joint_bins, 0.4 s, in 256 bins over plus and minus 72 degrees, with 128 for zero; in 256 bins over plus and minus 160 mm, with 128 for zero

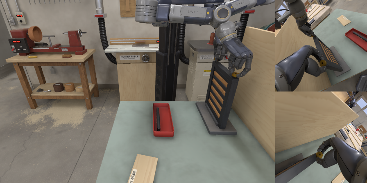R joints 41 98 -94 94 67 -61 56, 575 -148 316, 0 0 -100, 100 9 0, 19, tips 15 27 124, 24 60 125, 6 61 126, -10 41 57, -22 41 51. L joints 17 108 -98 118 64 -64 81, 382 -40 314, 0 0 -100, -86 51 0, 19, tips 16 -27 124, 23 -62 125, 6 -60 125, -10 -41 56, -21 -41 51. Torso joints 691. Base. Camera 973 -791 578, -80 37 -47, 44 90 -3

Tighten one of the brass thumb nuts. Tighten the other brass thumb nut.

109 129 125 121 119 92 186 10 128 127 129 128 129 129 128 129 129 128 129 127 128 128 128 144 121 130 119 162 160 39 12 128 128 128 128 128 128 128 128 128 128 128 128 128 128 128 129 128 128 128
